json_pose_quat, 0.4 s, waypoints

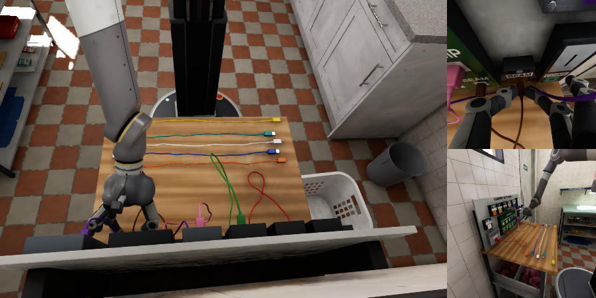R 731 -256 885, 67 -12 -73, -21 -98 -3, 9, tips 0 -19 176, 30 94 176, 0 14 177, -30 95 176. Camera 862 -120 1565, -45 17 -88, 16 98 11
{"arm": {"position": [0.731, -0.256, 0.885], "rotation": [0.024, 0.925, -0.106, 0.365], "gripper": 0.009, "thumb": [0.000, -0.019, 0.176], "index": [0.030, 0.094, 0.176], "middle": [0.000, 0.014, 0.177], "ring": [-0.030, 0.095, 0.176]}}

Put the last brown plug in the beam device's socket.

{"arm": {"position": [0.744, -0.257, 0.884], "rotation": [0.025, 0.924, -0.105, 0.366], "gripper": 0.000, "thumb": [0.000, 0.001, 0.167], "middle": [0.000, -0.014, 0.163]}}
